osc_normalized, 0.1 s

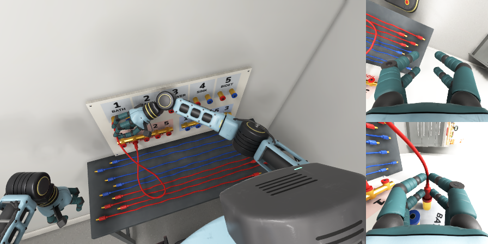R 531 245 308, -2 89 -46, -3 46 89, 2, tips 19 -8 132, 19 10 132, -19 12 131, -19 -11 130. L 322 444 243, 0 0 -100, -36 93 0, 28, tips 19 22 131, 19 -22 131, -19 -22 131, -19 22 131. Base. Camera 53 144 970, 55 -18 -82, -29 -96 1

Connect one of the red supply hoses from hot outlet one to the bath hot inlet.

[-0.031, -0.001, 0.011, 0.000, 0.000, 0.000, 1.00, 0.000, 0.000, 0.000, 0.000, 0.000, 0.000, 0.000, 0.000, 0.000, 0.000, 0.000, 0.000, 0.000, 0.000, 0.000, 0.000, 0.000, 0.000, 0.50, 0.000, 0.000, 0.000, 0.000, 0.000, 0.000, 0.000, 0.000, 0.000, 0.000, 0.000, 0.000, 0.000, 0.000, 0.000]
